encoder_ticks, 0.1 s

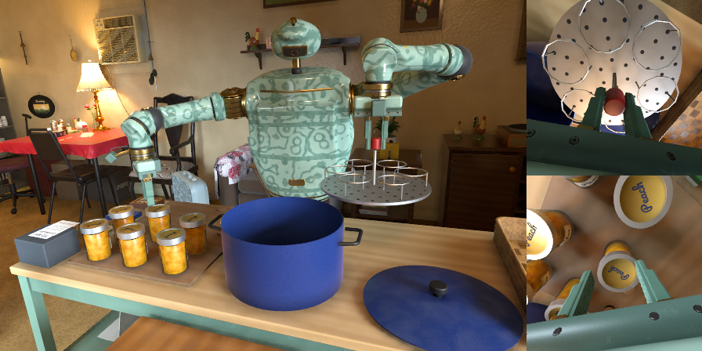R joints 86 62 -74 93 121 -115 -61, 516 -384 930, 0 0 -100, -78 -63 0, 57. L joints 132 50 -108 105 148 -112 92, 472 253 1079, 0 -1 -100, -6 100 -1, 25. Torso joints 278. Base. Camera 1427 199 1282, -93 -24 -28, -23 97 -5
3024,2749,1208,3104,3430,743,1357,57,3552,2619,820,3242,3736,770,3095,25,278,0,0,2048

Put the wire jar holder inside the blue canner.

3024,2750,1208,3104,3430,743,1356,57,3525,2484,832,3088,3748,774,3082,12,278,0,0,2048
